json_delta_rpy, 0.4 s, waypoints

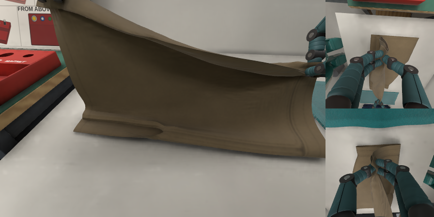R 444 -230 933, -1 0 -100, -100 0 1, 0, tips 0 -16 144, 12 -1 144, -12 -2 145. L 432 192 1035, -1 0 -100, 100 1 -1, 0, tips 0 13 144, 12 1 145, -12 1 144. Base. Head 6 40. Camera 192 9 1040, 76 8 -64, 10 -99 0

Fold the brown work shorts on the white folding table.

{"right": {"position": {"x": 0.2, "y": -0.2, "z": -0.4}, "rotation": {"roll": 0.5, "pitch": -0.5, "yaw": -0.1}, "thumb": {"thumb_x": 0.0, "thumb_y": 21.9, "thumb_z": -10.8}, "index": {"index_x": 0.0, "index_y": -14.9, "index_z": -8.9}, "middle": {"middle_x": 0.0, "middle_y": -16.2, "middle_z": -10.0}}, "left": {"position": {"x": 0.2, "y": 0.2, "z": 0.3}, "rotation": {"roll": -0.3, "pitch": -0.1, "yaw": -0.1}, "thumb": {"thumb_x": 0.0, "thumb_y": -20.8, "thumb_z": -11.1}, "index": {"index_x": 0.0, "index_y": 15.3, "index_z": -8.7}, "middle": {"middle_x": 0.0, "middle_y": 15.2, "middle_z": -9.0}}, "base": {"forward": 0.1, "left": 0.0, "turn_left": 0.0}}
